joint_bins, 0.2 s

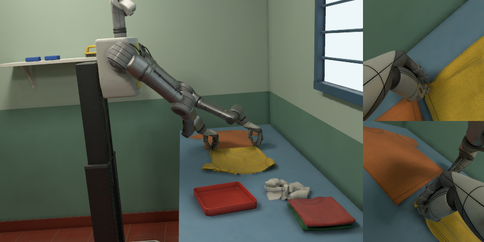R joints 53 -13 -109 52 10 -45 109, 491 300 831, 0 17 -99, 93 36 6, 0, tips 18 47 132, 26 61 136, 7 59 134, -12 55 131. L joints 39 27 -51 48 33 -31 31, 764 300 831, 0 0 -100, -100 9 0, 0, tips 18 -45 133, 25 -60 135, 6 -60 135, -11 -55 131. Torso joints 938. Base. Camera 336 -1795 1482, -1 98 -22, 100 -1 -7

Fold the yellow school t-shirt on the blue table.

128 128 128 128 128 128 128 1 128 127 128 128 128 128 128 128 128 128 129 128 128 128 128 128 128 128 128 1 128 128 128 128 128 128 128 128 128 128 128 128 128 128 128 128
